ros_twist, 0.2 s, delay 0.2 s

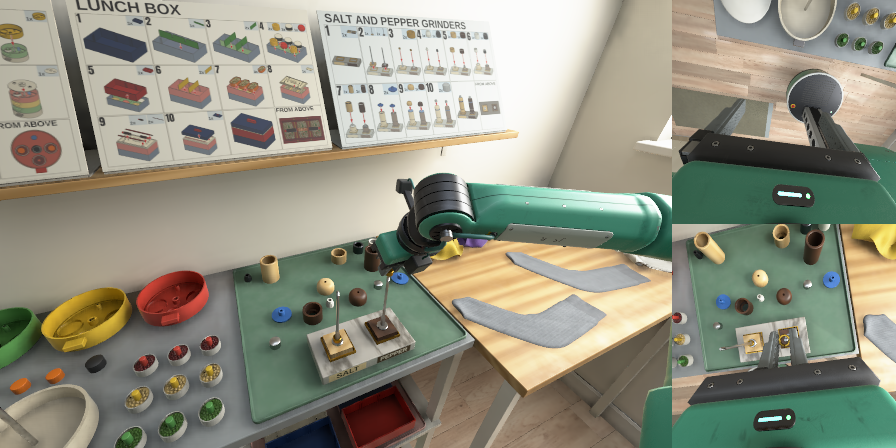R 500 -293 216, 49 0 -87, 0 -100 0, 16. L 335 383 336, 0 0 -100, 0 -100 0, 110. Base. Head -22 30. Camera 137 -33 567, 80 -32 -50, -37 -93 0

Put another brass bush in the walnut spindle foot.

right_twist: {linear: {x: 0.001, y: 0.002, z: -0.038}, angular: {x: 0.00, y: 0.00, z: 0.00}}
right_gripper: {position: 0.000}
left_twist: {linear: {x: 0.000, y: 0.000, z: 0.000}, angular: {x: 0.00, y: 0.00, z: 0.00}}
left_gripper: {position: 0.110}
cmd_vel: {linear: {x: 0.000, y: 0.000}, angular: {z: 0.00}}
head: {pan: 0.00, tilt: 0.00}
